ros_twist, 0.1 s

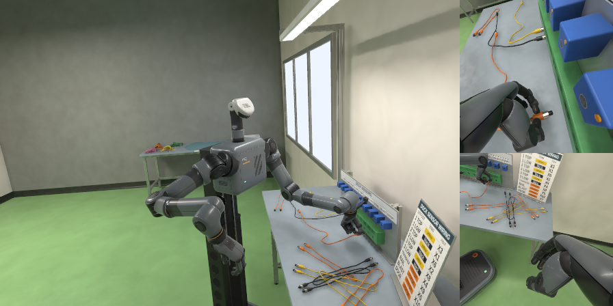R 335 -469 244, -38 17 -91, 89 34 -31, 24, tips 17 26 124, 25 67 125, 6 67 125, -14 67 121. L 567 269 63, 50 -3 -87, 75 -48 45, 1, tips 18 -32 108, 25 -56 110, 6 -45 63, -14 -43 56. Base. Camera 944 -1156 849, -62 75 -22, 78 62 -9

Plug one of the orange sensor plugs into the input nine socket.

right_twist: {linear: {x: 0.000, y: 0.000, z: 0.000}, angular: {x: 0.00, y: 0.00, z: 0.00}}
right_gripper: {position: 0.024}
right_thumb: {thumb_x: 0.000, thumb_y: 0.000, thumb_z: 0.000}
right_index: {index_x: 0.000, index_y: 0.000, index_z: 0.000}
right_middle: {middle_x: 0.000, middle_y: 0.000, middle_z: 0.000}
right_ring: {ring_x: 0.000, ring_y: 0.000, ring_z: 0.000}
left_twist: {linear: {x: -0.003, y: -0.004, z: -0.001}, angular: {x: -0.01, y: 0.05, z: 0.01}}
left_gripper: {position: 0.000}
left_thumb: {thumb_x: -0.001, thumb_y: 0.017, thumb_z: 0.003}
left_index: {index_x: 0.000, index_y: -0.021, index_z: 0.020}
left_middle: {middle_x: 0.000, middle_y: 0.000, middle_z: 0.000}
left_ring: {ring_x: 0.000, ring_y: 0.000, ring_z: 0.000}
cmd_vel: {linear: {x: 0.000, y: 0.000}, angular: {z: 0.00}}
